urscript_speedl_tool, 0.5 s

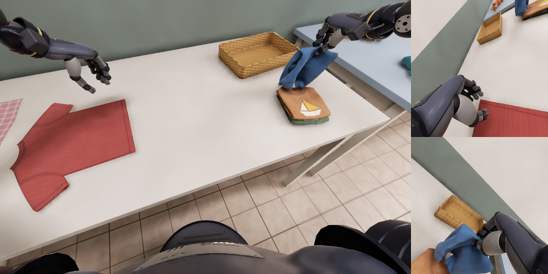R 355 265 531, -4 92 38, -32 -38 87, 0, tips 18 38 125, 18 54 127, 4 49 125, -12 47 122, -28 49 109. L -305 296 391, 0 100 0, -50 0 -87, 30, tips 15 -24 124, 21 -69 125, 4 -69 125, -13 -69 122, -28 -72 109. Base. Head -5 55. Camera 458, 0 82 57, 100 0 0

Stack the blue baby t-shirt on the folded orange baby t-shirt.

speedl(in_tool([0.014, -0.052, -0.006, -0.04, 0.00, 0.01]), a=5) # right
rq_move(255) # right
set_thumb([0.000, 0.000, 0.000]) # right
set_index([0.000, 0.000, 0.000]) # right
set_middle([0.000, 0.000, 0.000]) # right
set_ring([0.000, 0.000, 0.000]) # right
set_little([0.000, 0.000, 0.000]) # right
speedl(in_tool([0.000, 0.000, 0.000, 0.00, 0.00, 0.00]), a=5) # left
rq_move(173) # left
set_thumb([0.000, 0.000, 0.000]) # left
set_index([0.000, 0.000, 0.000]) # left
set_middle([0.000, 0.000, 0.000]) # left
set_ring([0.000, 0.000, 0.000]) # left
set_little([0.000, 0.000, 0.000]) # left
set_base([0.000, 0.000, 0.000])
set_head([0.00, 0.00])
